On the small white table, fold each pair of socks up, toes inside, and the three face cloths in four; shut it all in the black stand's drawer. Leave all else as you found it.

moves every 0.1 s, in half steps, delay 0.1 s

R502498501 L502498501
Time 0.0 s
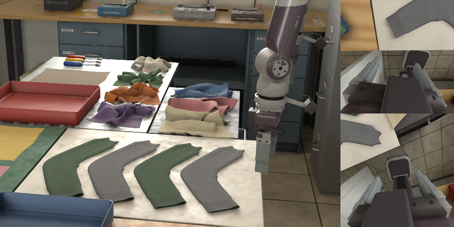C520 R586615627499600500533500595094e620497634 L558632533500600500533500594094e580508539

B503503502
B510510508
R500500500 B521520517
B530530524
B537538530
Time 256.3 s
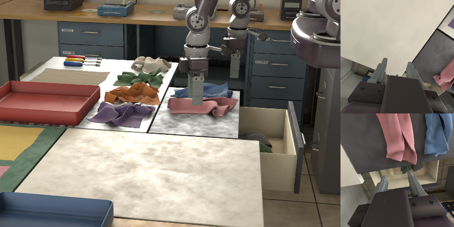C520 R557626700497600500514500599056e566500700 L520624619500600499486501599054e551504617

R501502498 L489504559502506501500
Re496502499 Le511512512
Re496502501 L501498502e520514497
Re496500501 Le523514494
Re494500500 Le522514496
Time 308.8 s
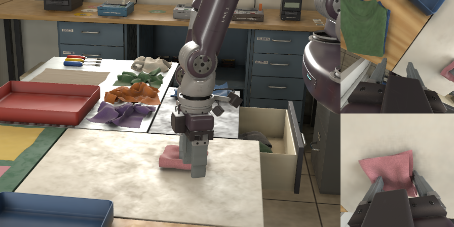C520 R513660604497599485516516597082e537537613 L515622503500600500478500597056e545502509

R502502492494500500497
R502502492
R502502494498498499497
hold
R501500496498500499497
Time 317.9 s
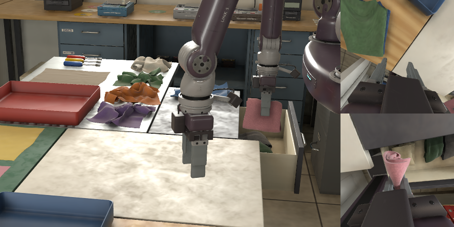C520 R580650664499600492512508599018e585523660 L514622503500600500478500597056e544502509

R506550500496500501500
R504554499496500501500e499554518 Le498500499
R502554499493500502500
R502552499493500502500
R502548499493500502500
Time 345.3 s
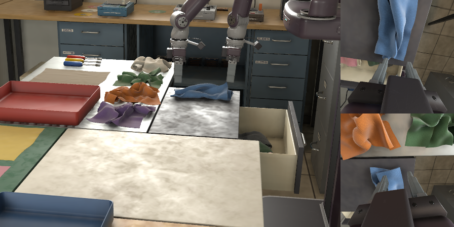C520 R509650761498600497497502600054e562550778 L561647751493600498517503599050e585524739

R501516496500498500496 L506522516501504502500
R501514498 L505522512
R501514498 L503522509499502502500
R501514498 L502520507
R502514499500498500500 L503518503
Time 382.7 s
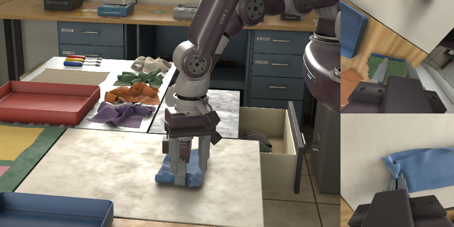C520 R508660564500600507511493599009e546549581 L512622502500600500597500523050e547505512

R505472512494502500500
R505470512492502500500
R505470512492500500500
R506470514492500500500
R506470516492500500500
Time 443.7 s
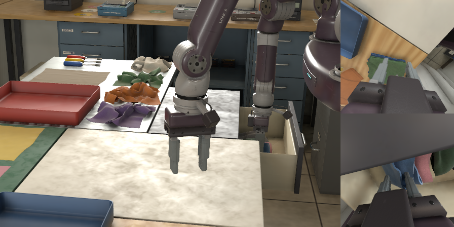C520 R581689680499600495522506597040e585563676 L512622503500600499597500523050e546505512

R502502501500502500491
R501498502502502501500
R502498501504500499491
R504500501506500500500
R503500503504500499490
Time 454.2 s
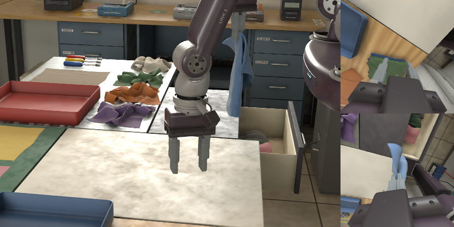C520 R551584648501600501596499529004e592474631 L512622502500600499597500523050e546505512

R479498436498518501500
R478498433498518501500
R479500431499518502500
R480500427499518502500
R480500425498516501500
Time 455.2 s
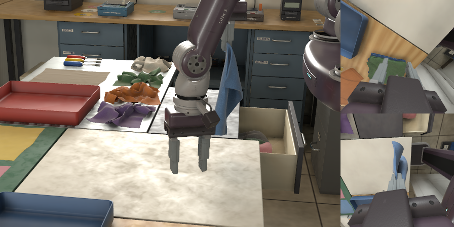C520 R539583610500600501600500499004e586475617 L512622502500600499597500523050e546505512

R485500410498512501500
R487498411498512501500
R487500409498510501500
R492500422498506501500
R498500458
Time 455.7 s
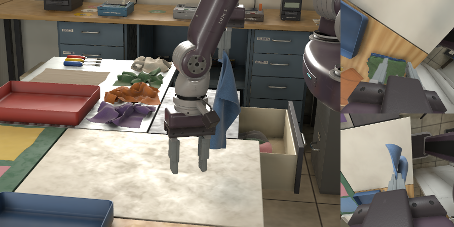C520 R535583587500600501599500489004e582478607 L512622502500600499597500523050e546505512

hold
R503500503498500499500
hold
hold
hold
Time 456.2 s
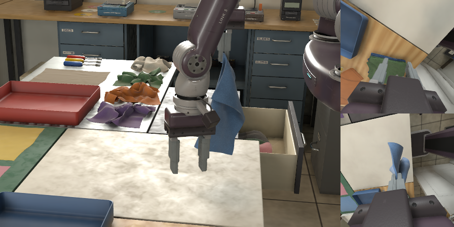C520 R535584584500600500599500488004e581479604 L512622502500600499597500523050e546505512

R502498501
R501498502
hold
hold
hold
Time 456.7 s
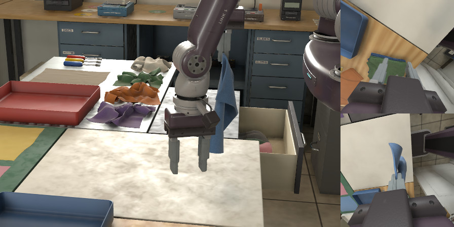C520 R534584584500600500599500488004e581479604 L512622502500600500597500523050e546505512

hold
hold
hold
hold
hold
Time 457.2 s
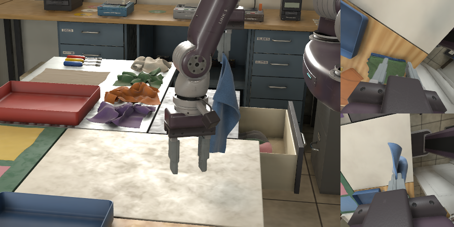C520 R534584584500600500599500488004e581479604 L512622502500600500597500523050e546505512

hold
R508514502
R514528502
R515534500
R508532500
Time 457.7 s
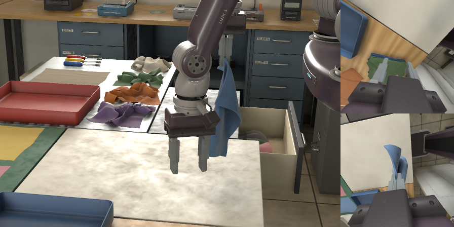C520 R536588584500600500599500488004e580480604 L512622502500600500597500523050e546505512

R506532502
R503530503
R499528502
R493524502
R484522504
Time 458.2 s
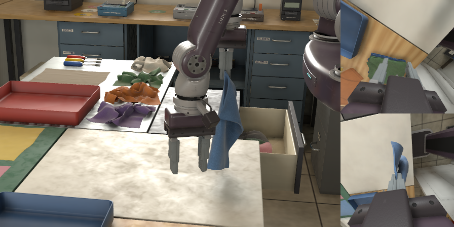C520 R536596584500600500599500488004e575483601 L512622502500600500597500523050e546505512

R477522506
R471522506
R467522505
R467522507
R467524507
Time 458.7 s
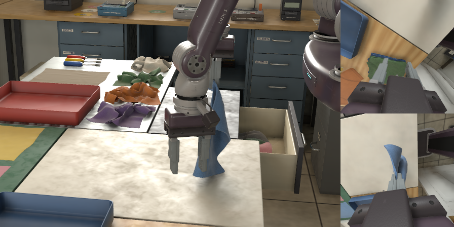C520 R528602584500600500599500488004e567489600 L512622502500600500597500523050e546505512

R465528506
R463530506
R458532507
R456534508
R454538507
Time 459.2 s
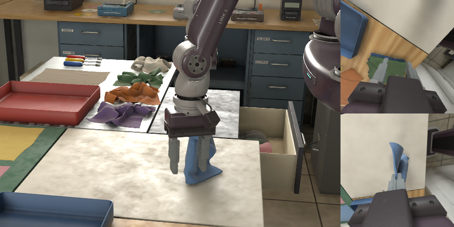C520 R518611586501600500599499488004e558497599 L512622502500600500597500523050e546505512

R454538507
R454540507
R457540506
R458540507
R458540507
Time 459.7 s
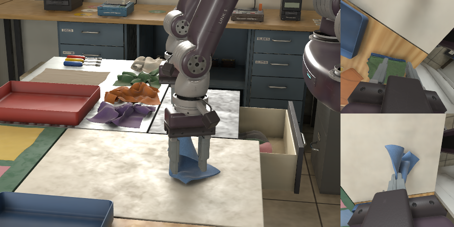C520 R505621587501600500599499488004e549510600 L512622502500600500597500523050e547505512

R458542507
R459544505
R461544505
R463544506
R467542507
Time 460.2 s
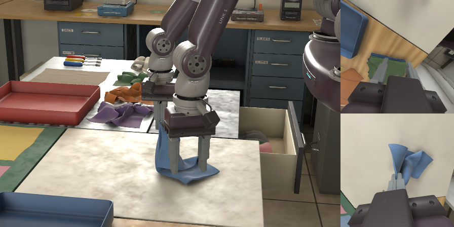C520 R494633589501600500599499488004e542525600 L512622502500600500597500523050e547505512

R467540505
R469538506
R472536504
R472534504
R474534503
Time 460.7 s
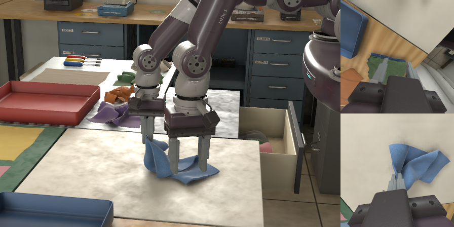C520 R486644590501600500599499488004e538541601 L512622502500600500597500523050e547505512

R476532503
R478532504
R480530505
R486526504
R493516504
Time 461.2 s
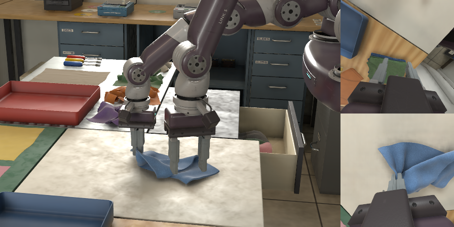C520 R479653591501600500599499488004e537559602 L512622502500600500597500523050e547505512

hold
hold
hold
hold
hold
R503486503500502500500
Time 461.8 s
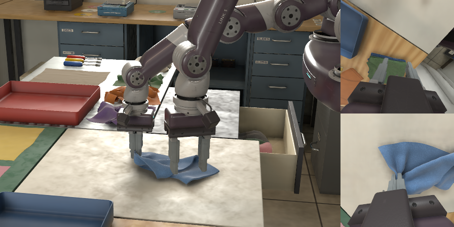C520 R478654591500600500599500488004e538564603 L512622502500600500597500523050e547505512

R505474506500504500500
R506470508499504502500
R512474510498504499500
R513480512498506499500
R511484514500506500500
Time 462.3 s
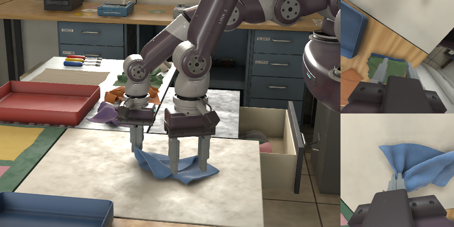C520 R479650592500600500599500485004e537555603 L512622502500600500597500523050e547505512

R512492516500506500500
R515496519500508500500
R520498525501510498500
R519498528501512498500
R519498528500510500500
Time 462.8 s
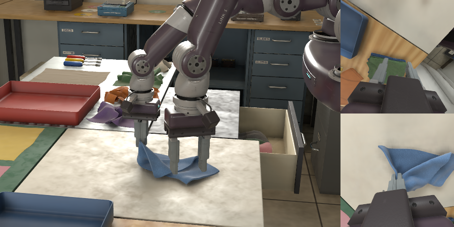C520 R482648596500600500598500479004e536548606 L512622502500600500597500523050e547505512

R521500529500510500500
R519500527500508500500
R516502523
R513506519500502500500
R512508516
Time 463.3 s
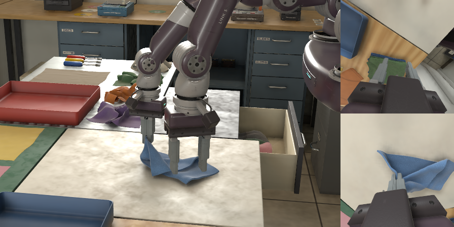C520 R486649603500600499596500471004e536543609 L512622502500600500597500523050e547505512

R511514514
R509520511
R510526509
R508526507
R507518504
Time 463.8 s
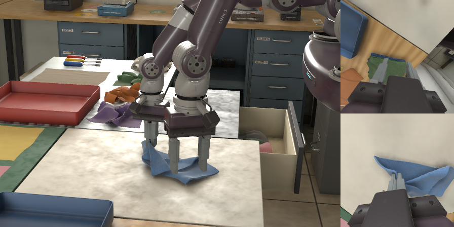C520 R488653606500600499596500471004e536545611 L512622502500600500597500523050e547505512

hold
hold
hold
R507478498500498500500 L503488511506504502504
R514458494500496500500 L503478520510508503506
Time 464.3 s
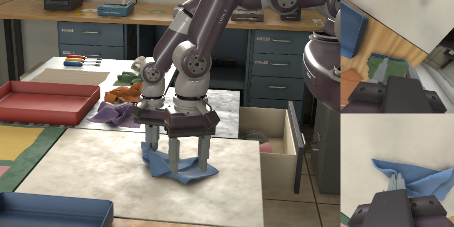C520 R489656606500600500596500471004e536547611 L512622502500600500597500522050e547505512

R518448489500496500500 L506474523512510503500
R520448489500496500500 L507474525512510501500
R520448489500496500500 L505474524512510501500
R519448491500494500500 L503476526512510501503
R521450492 L505478526512508501500
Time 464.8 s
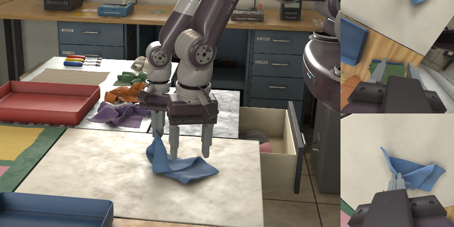C520 R493643603499600500597501475004e538533609 L512616508498599510599500514059e550500512

R523450492501496498500 L507478527512508501500
R524448490501496498500 L507478527512508501500
R524446490500494500500 L504478528512508501504
R526446491 L506480529513508500500
R526446491499496498500 L506480529512506501500
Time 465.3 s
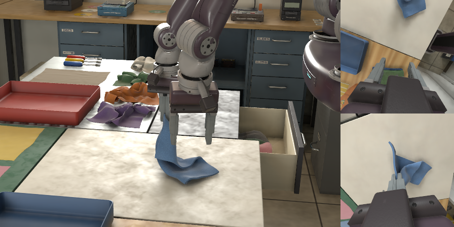C520 R499630601499600500598501479004e542520608 L513611515498598521600500506063e553497513

R528444490499494498500 L506482529512506501500
R532442491501494498500 L506482529513506500500
R534440491500494500500 L506482531513506500500
R534442491 L507482533513506500503
R534442491501496498500 L510482538515506500500
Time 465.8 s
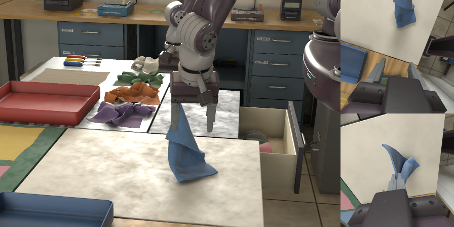C520 R506615598499600500599501484004e550506607 L514606523500595531600500501063e555496515

R532444491501496498500 L508482542515506500500
R532448491501496498500 L510482545515506500500
R531450493500496500500 L510482545515508500500
R529454494 L512484545517508499500
R528458496 L510484545517506499503
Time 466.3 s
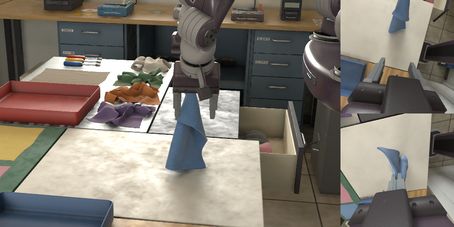C520 R514601595499600500599501487004e560494606 L516602534502590543600500494066e556494517

R525464499 L510484545515504500500
R521466500 L508484542513504500500
R521468500 L509486540513506500500
R521470498 L508488536513506500500
R521472498 L508490529511504499500
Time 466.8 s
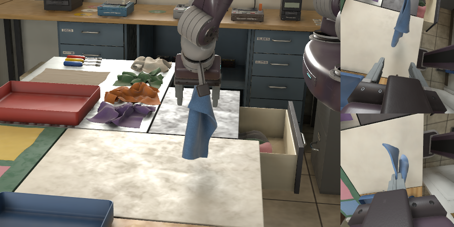C520 R520592595499600500599501487004e568487607 L518599545506584553599500489069e556494519

R519474499 L507490525509502498500
R517476499 L505492518506502500500
R517478499 L505494512
R515480500 L503496505502500501500
R513484500
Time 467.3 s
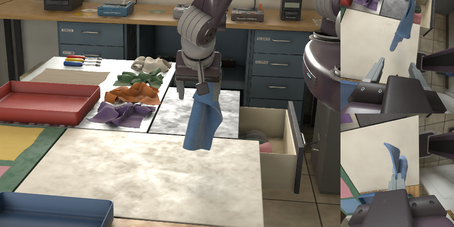C520 R524586594499600500599501487004e574483608 L519597549507581558599500488069e556495521

R510490501 L502500501
hold
hold
hold
hold
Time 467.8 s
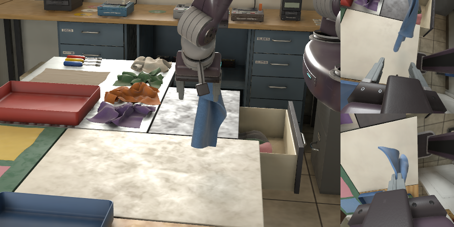C520 R526585594499600500599501487004e576481608 L519597549507581558599500488069e556495521

hold
hold
hold
hold
hold
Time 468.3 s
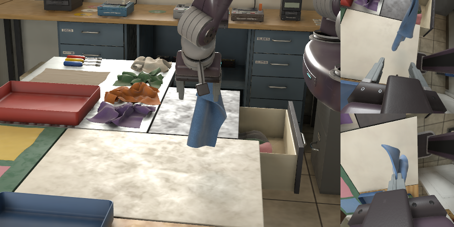C520 R526585594499600500599501487004e576481608 L519597549507581558599500488069e556495521

hold
hold
hold
hold
hold
